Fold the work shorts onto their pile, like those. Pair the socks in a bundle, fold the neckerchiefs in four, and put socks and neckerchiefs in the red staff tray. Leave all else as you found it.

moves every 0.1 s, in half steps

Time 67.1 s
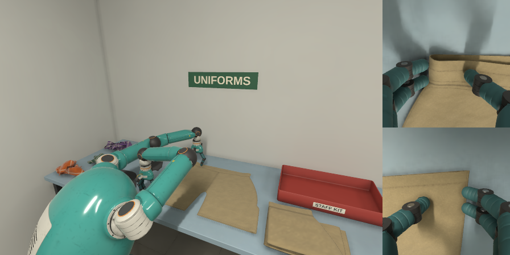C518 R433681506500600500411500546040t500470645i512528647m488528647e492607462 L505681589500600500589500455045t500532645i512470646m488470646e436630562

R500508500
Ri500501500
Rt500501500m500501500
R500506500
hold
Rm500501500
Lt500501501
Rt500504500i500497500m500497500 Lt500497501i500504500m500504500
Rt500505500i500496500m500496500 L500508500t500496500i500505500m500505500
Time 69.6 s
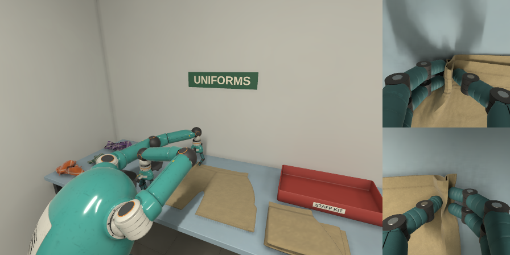C518 R433681506500600500411500546006t500486646i512509647m488509648e492607462 L505681589501600500589499455007t500516646i512492647m488492647e435630562

Ri500494500m500493499 L499508502499500502500t500501500i500506500m500507499
R500506500i500494500m500493499 Li500507499m500507499
Rt500501499i500494499m500493499 L499508502t500499500i500502499m500502499
R501506498i500493499 Lt500487495i500510494m500511494
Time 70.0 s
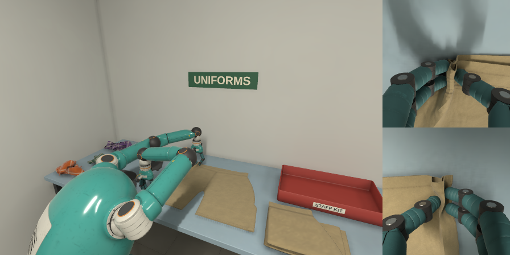C518 R433681506500600500411500545004t500484646i512505647m488505648e492607462 L505681589501600500589499454005t500518646i512496647m488494648e435630562

Rt500515494i500490495m500489494 Lt500475488i500519489m500519489
Rt500527487i500482490m500481489 Lt500467482i500525485m500525485
Rt500535479i500476485m500475484 Li500524486
Rt500533480i500477486 Lt500470483
L499508502
Rm500477486
R500508500
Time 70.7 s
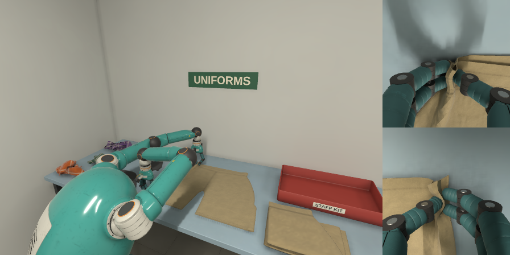C518 R433682506500600500411500545000t500487645i512503646m488502646e492607462 L505681589501600500589499454001t500514644i512497646m488496646e436630562

hold
R501506498
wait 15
R503496499 L499502502502500501500
R503482497 L500494500504500500500
R509464495 L503484499510500497500
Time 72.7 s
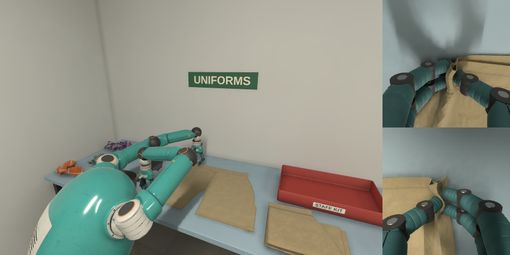C518 R434680506500600500411500545000t500488645i512503646m488502646e492606461 L505681589501600501589500454001t500514644i512497646m488496646e435630563

R512450492 L506474496510500495500
R514446491 L507468494510500495500
R519446490 L509470495510500495500
R519448490499500502500e515472474 L510472495512500496500
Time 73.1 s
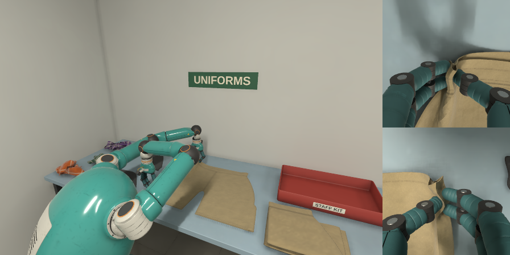C518 R437669504500600500411500545000t500488645i512503646m488502646e495601457 L507675588504599509589500454000t500514644i512497646m488496646e433627564

R521450489500500504500 L511472494514498497500
R524450488502500505500 L514472492515498500500
R527452485502500505500 L517474490514500501500
R530454484503500508500 L520474488514500501500
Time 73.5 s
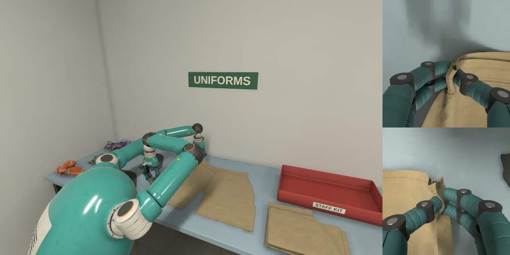C518 R442658502496600502411496545000t500488645i512503646m488502646e500597450 L510668587505598520589505455000t500514644i512497646m488496646e434623563

R531456482503500508500 L520476488514500501500
R533458483503500508500 L522478487514500501500
R534460483503500508500e525490458 L525480486514500501500
R534466483502500505500 L521482489513498501500
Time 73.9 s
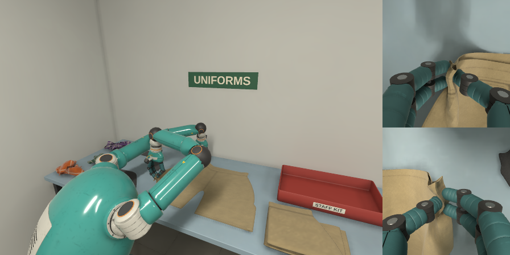C518 R449649498490599505411489545000t500488645i512503646m488502646e506596441 L514663584504595530589511456000t500514644i512497646m488496646e439621558

R527470485502500505500 L519484490510498502500
R521478489 L516488491508500501500
R516486491501500503500 L510494495506500500500
L505496498
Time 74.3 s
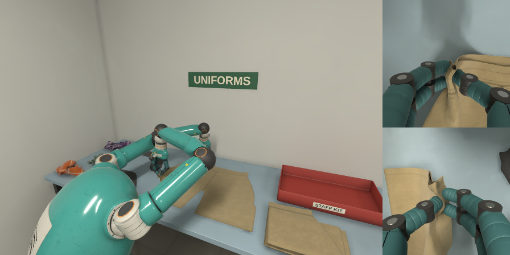C518 R454644496488599506412486545000t500488645i512503646m488502646e510595435 L518661582503593536589514457000t500514644i512497646m488496646e443619554

R501498498 L502498501
hold
hold
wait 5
B500499501
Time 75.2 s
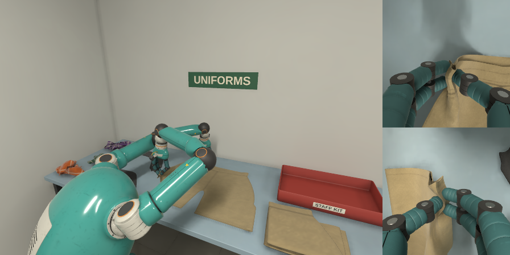C518 R454643495487599506412486545000t500488645i512503646m488502646e510595435 L518661582503593536589514457000t500514644i512497646m488496646e443619554

B502496502
B504491504
L503500499502500501500 B506485506
B508480508
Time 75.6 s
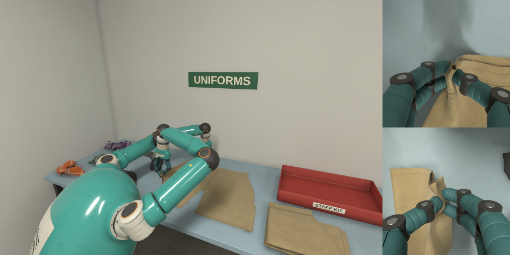C518 R457643494487599506411486544000t500488645i512503646m488502646e513595434 L519661582502593537590514458000t500514644i512497646m488496646e445619552

B509476510
B511472512
B512469514
B514466514
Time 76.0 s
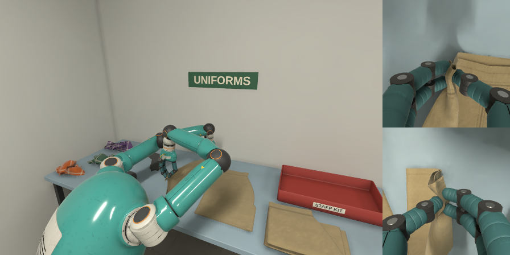C518 R465643488487599506410486541000t500488645i512503646m488502646e523595431 L524660578501593537591515461000t500514644i512497646m488496646e451619546

B514465515
L502502501 B515464516
B515464516
B514464515
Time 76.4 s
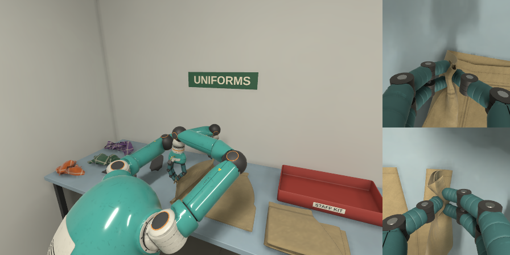C518 R478643481487599505408486536000t500488645i512503646m488502646e537595427 L532661574499593537593515466000t500514644i512497646m488496646e460619539

B513466514
B513468514
B512470513
B511473511
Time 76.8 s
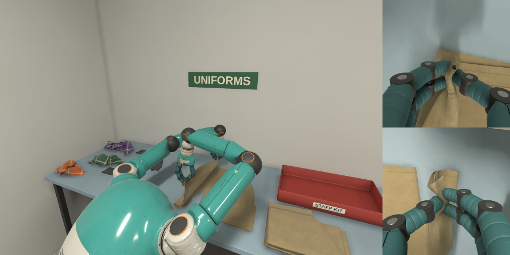C518 R488643476487599504406486532000t500488645i512503646m488502646e550595424 L539661571497593537594515470000t500514644i512497646m488496646e468619533

B509478509
B507483508
B505488506
B503493503
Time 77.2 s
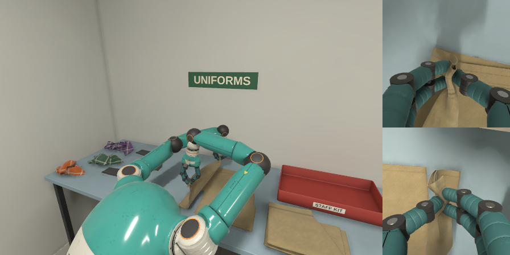C518 R493643473486599504406486530000t500488645i512503646m488502646e557595423 L542661569496593537595515472000t500514644i512497646m488496646e472619529

hold
hold
hold
hold
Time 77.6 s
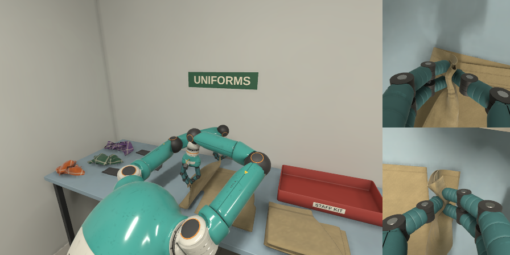C518 R493643473487599504406486530000t500488645i512503646m488502646e557595423 L542661569497593537595515472000t500514644i512497646m488496646e473619529

hold
R500500500 L500500500
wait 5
B500499500
B501496502
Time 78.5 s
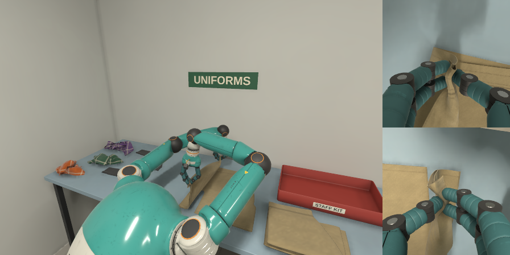C518 R493643473487599504406486530000t500488645i512503646m488502646e558595423 L542661569497593537595515472000t500514644i512497646m488496646e473619529

B503491504
B505485506
B507480508
B509476510
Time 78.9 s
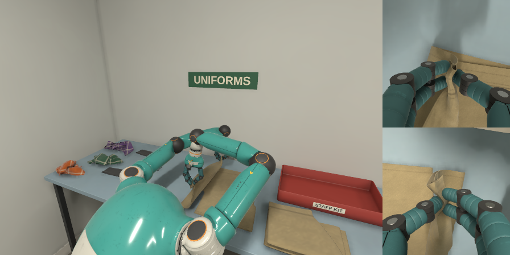C518 R497643471487599504405486529000t500488645i512503646m488502646e562595422 L544661568496593537595515474000t500514644i512497646m488496646e476619526

B510472511
B511469512
B512467513
B512465514
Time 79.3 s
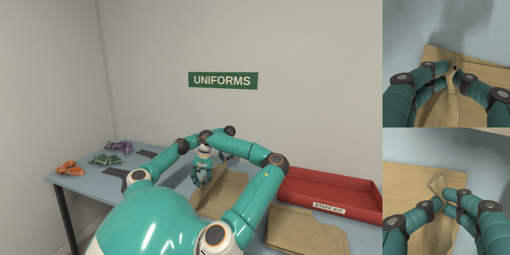C518 R507643466486599503404486525000t500488645i512503646m488502646e574595419 L551661564495593537596515477000t500514644i512497646m488496646e483619521

B512464515
B513464515
B513464515
B513464514
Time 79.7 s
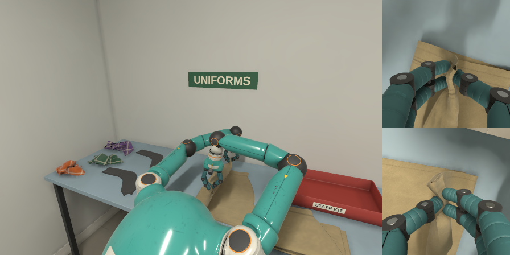C518 R519643461486599503403486521000t500488645i512503646m488502646e588595417 L558661561493593536597515481000t500514644i512497646m488496646e493619514

B512466514
B511469513
B510472512
B509475510
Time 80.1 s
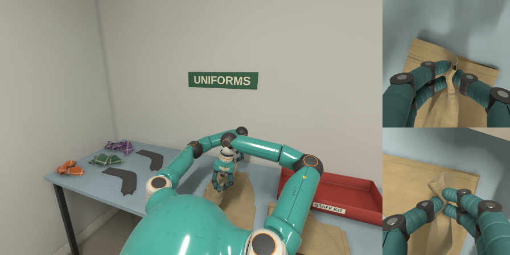C518 R529643457486599502402486517000t500488645i512503646m488502646e600595415 L564661558492593536598515485000t500514644i512497646m488496646e501619509

B507479508
B505483506
B504488505
B503493503
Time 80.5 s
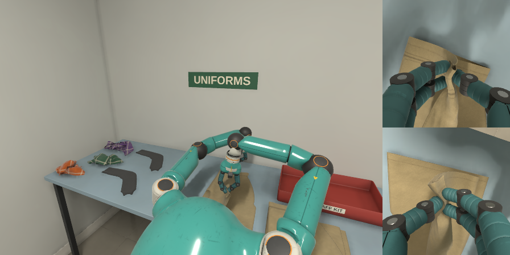C518 R535643454486599502402486515000t500488645i512503646m488502646e607595415 L568661556491593536598515487000t500514644i512497646m488496646e506619506

hold
hold
hold
hold
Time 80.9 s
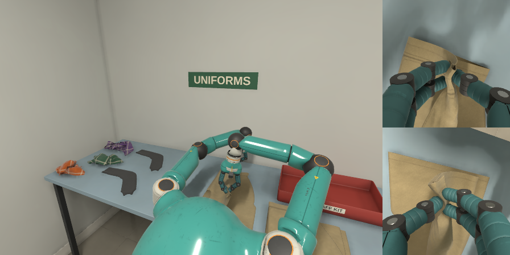C518 R536643454486599502402486515000t500488645i512503646m488502646e608595415 L568661557491593536598515488000t500514644i512497646m488496646e507619506

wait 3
R500500500
L500500500
R497498501 L497500501
R487496506501502503500 L492496503502502501500
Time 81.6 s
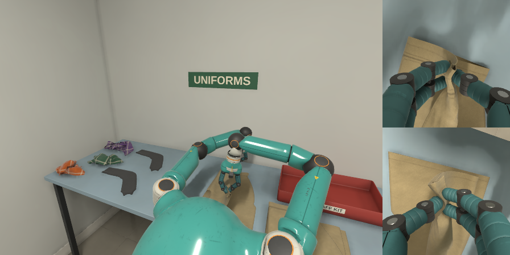C518 R536643454486599502402486515000t500488645i512503646m488502646e607595415 L568661557491593536598515488000t500514644i512497646m488496646e506619506

R477490510502504505500 L484494509502504501500
R466486517504506506500 L476490512502506501500
R460484521505506509500 L473490515504506501500
R457484522505506509500 L470490516504506500500
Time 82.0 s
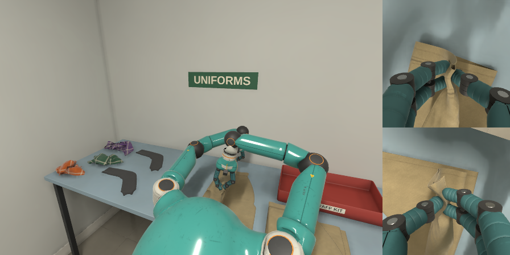C518 R529641458482598505404481518000t500488645i512503646m488502646e604595417 L564659559491592538597516484000t500514644i512497646m488496646e501618508

R457484522505508509500 L470490516504506500500
R455484521505508509500e472486511 L470488516504506501500
R457484522505506509500 L471488514504506501500
R457482522506506511500 L471488514504506501500
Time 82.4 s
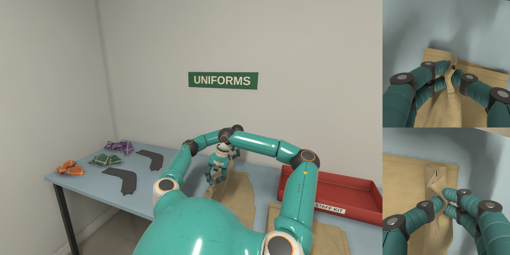C518 R519637463476597510406475522000t500488645i512503646m488502646e598593420 L557656562493591541597517480000t500514644i512497646m488496646e494617511

R460484521505508510500 L472490517504506501500
R463486518505506509500 L475490514504506501500
R468488515504506506500 L479492511504506501500
R477490510502504505500 L484494509
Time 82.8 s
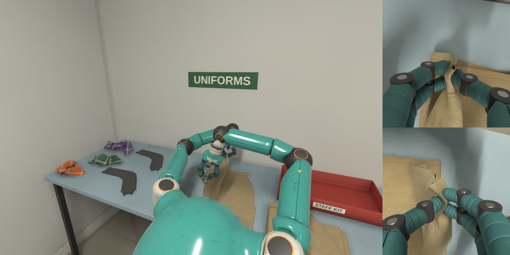C518 R511634467471595514409468526000t500488645i512503646m488502646e593592423 L552654565494590544595518476000t500514644i512497646m488496646e488616512

R486494508503502503500 L491498505
R495498502
L500500500501502498500
hold
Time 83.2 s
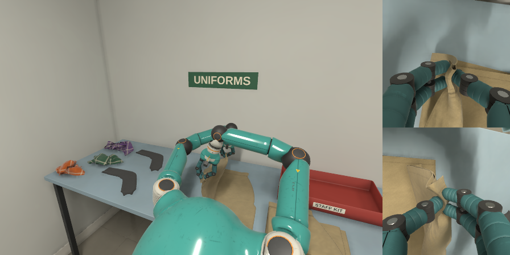C518 R509634468470594516410466526000t500488645i512503646m488502646e592592423 L551654566494590544595519476000t500514644i512497646m488496646e486616513

L500500500500500500500
hold
R500500500
hold
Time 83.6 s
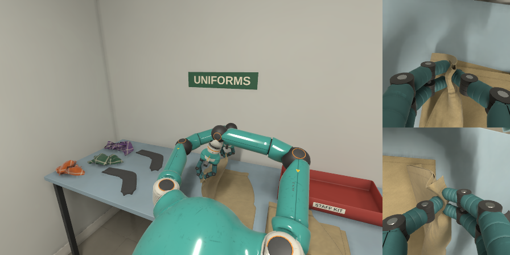C518 R509634468470594516410466526000t500488645i512503646m488502646e592592423 L551654566494590544595518475000t500514644i512497646m488496646e486616513

hold
hold
hold
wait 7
R494492504 L497498501
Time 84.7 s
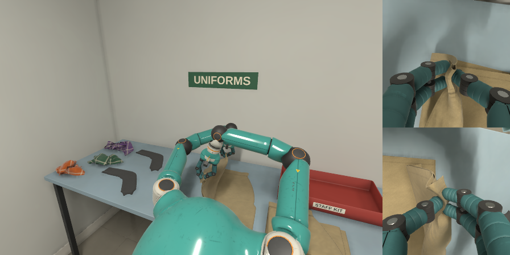C518 R509634468470594516410466526000t500488645i512503646m488502646e592592423 L551654566494590544595518475000t500514644i512497646m488496646e486616513

R486484508498502499500 L497496503
R479474511 L494494504
R474468516497502497500 L493494506502502501500
R473464519495504496500 L493494506
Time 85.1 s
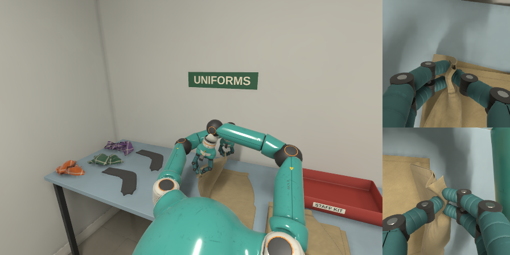C518 R505629471471595515409468528000t500488645i512503646m488502646e585590425 L550653567494589544595519475000t500514644i512497646m488497646e485616513

R472466517495506496500 L494496504499502502500
R477472515495506496500e453492510 L497498503501502503500
R486480509497508497500e467500508 L499500502503504503500
R504502500499506502500 L505506498502502505500
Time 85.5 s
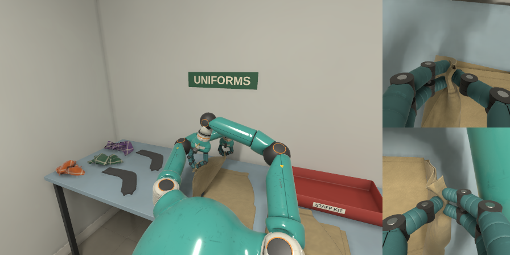C518 R501623474475596513410472534000t500488645i512503646m488502646e575588427 L549652567493589545594521473000t500514644i512497646m488497646e485616513

R522524487503502508500 L513512494503500508500
R531532482506500511500 L517514494503500508500
R531534480506502513500 L516516493503500508500
R529534481504502512500 L513516494503500508500
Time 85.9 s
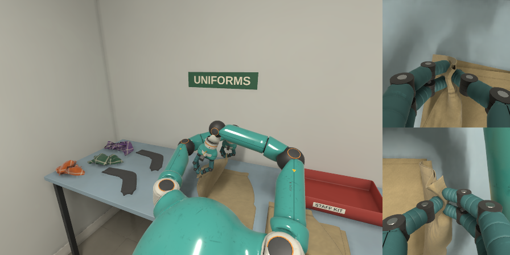C518 R507630470467593517413463533000t500488645i512503646m488502646e588593426 L552655566488587547592527473000t500513644i512497646m488497646e489617512

R528534483504502512500 L516516493503500508500
R530536484505502510500 L516516493505500509500
R530536484505502510500 L514516492505500509500
R530536484505502510500e554526478 L514516492503500508500
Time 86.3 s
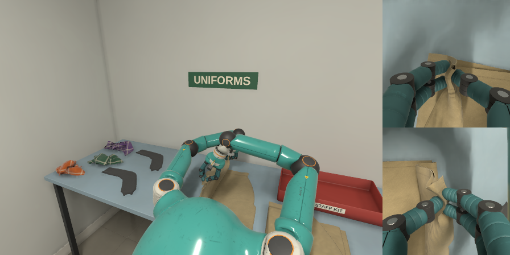C518 R513638467459589520417455533000t500488645i512503646m488502646e601600423 L555659564482585550591534474000t500513644i512497646m488497646e494618511

R528536483505502510500 L516516493503502508500
R528536483504502512500 L516516493503502508500
R530536484504500512500 L514516492503500508500
R531534486505502510500 L514514492503500508500
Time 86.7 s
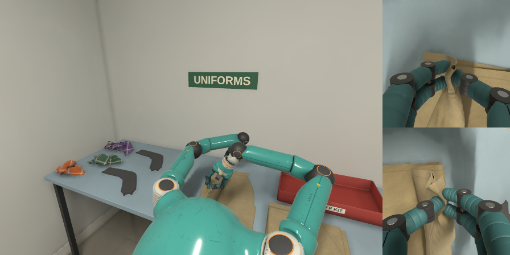C518 R519645463452585524422447532000t500488645i512503646m488502646e612607417 L558662563478583552588540475000t500513644i512497646m488496646e499619509

R529534486505502510500 L514514492503500508500
R528534483505502510500 L514516492503500508500
R530534484505502510500 L516516493503502508500
R532534485503502510500 L516516491503502508500
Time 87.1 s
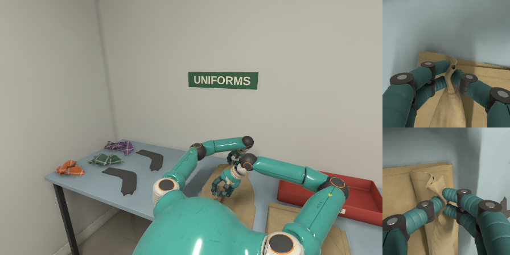C518 R524652461447580527426440532000t500488645i512503646m488502646e621615411 L561665561474580554586545475000t500513644i512496646m488496646e505621507

R532534485503502510500e540534460 L516516493503500508500
R532534485503500510500e538530457 L516516493503500508500
R533534483503500510500e535534454 L516514493505502509500
R533534483503502510500 L516514491505502509500
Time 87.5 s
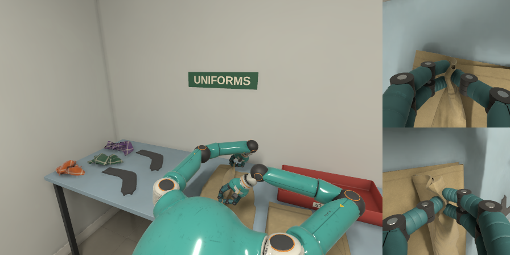C518 R531659457441575529431434531000t500488645i512503646m488502646e629623401 L564668560469577556583551476000t500513644i512496646m488496646e510623505

R532534485503502508500t500530482 L516516491503500508500
R533536483503502508500 L516520493503500508500
R533532483503502510500 L516514493505502509500
R533532483503500510500 L516516491505502509500
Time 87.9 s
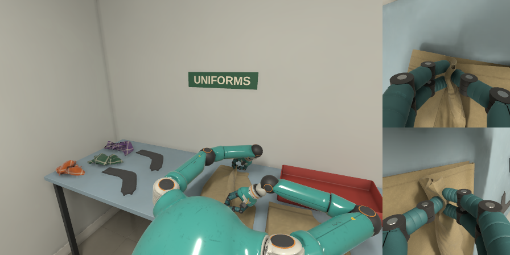C518 R539667453436570532437428530000t500488645i512503646m488502646e635631391 L567672558465572559579557477000t500513644i512496646m488496646e516626501

R533532483503500510500 L516516491503500508500
R534532485503502510500 L516516493503500508500
R532532485503502508500 L516516493503502508500
R530528484502502507500 L514516492504502506500
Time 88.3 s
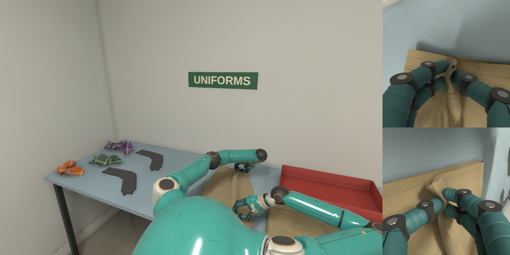C518 R546673450432565535442424529000t500488645i512503646m488502646e639638379 L571675556461569561575562478000t500513644i512496647m488496646e523629497

R527524485502500507500 L511512494504502506500
R519518490502500505500 L510508497
R514512492 L507506498503500503500
R506506496499500502500 L504504500
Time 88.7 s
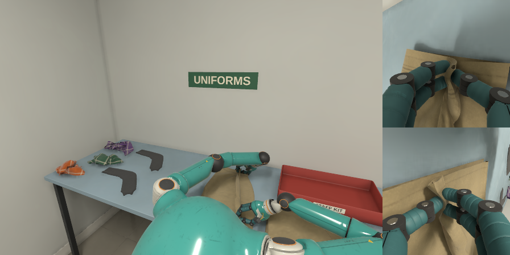C518 R549677448430562536445421528000t500488645i512503646m488502646e640641371 L572677555459566563573565479000t500513644i512496647m488496646e526631494

hold
R500500500
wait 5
Ri500478486 Li500524486
R501496498t500521488i500486491m500486491 L500498500t500480490i500515491m500514492
